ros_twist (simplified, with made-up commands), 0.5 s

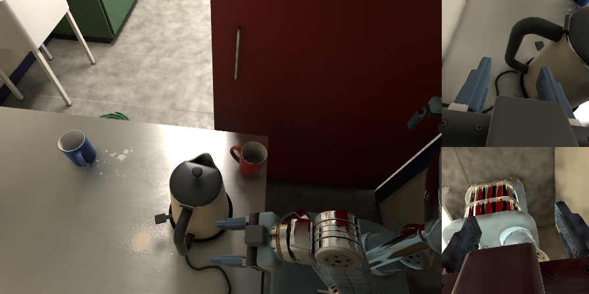R 424 -203 897, 0 0 -100, 0 -100 0, 94. L -120 459 1098, 0 84 -54, 100 1 0, 58. Camera -257 442 1666, 54 7 -84, 14 -99 0

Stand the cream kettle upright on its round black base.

right_twist: {linear: {x: 0.000, y: 0.000, z: 0.000}, angular: {x: 0.00, y: 0.00, z: 0.00}}
right_gripper: {position: 0.094}
left_twist: {linear: {x: -0.001, y: -0.002, z: 0.001}, angular: {x: 0.00, y: 0.00, z: 0.00}}
left_gripper: {position: 0.058}
